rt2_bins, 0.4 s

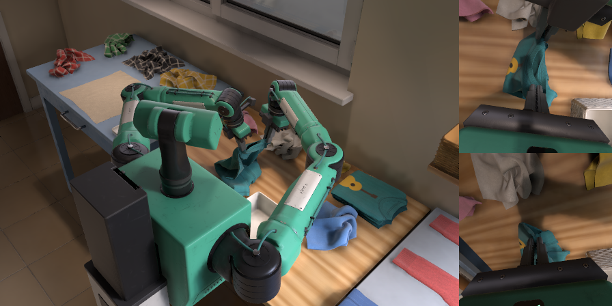R 618 213 132, -13 15 -98, -15 -98 -13, 7. L 500 229 148, 26 -5 -96, -16 -99 0, 2. Base. Camera -392 -656 1114, 54 57 -62, 73 -69 0

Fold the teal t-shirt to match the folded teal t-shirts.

0 110 132 157 124 127 96 244 112 147 161 127 126 96 250 128 128 128
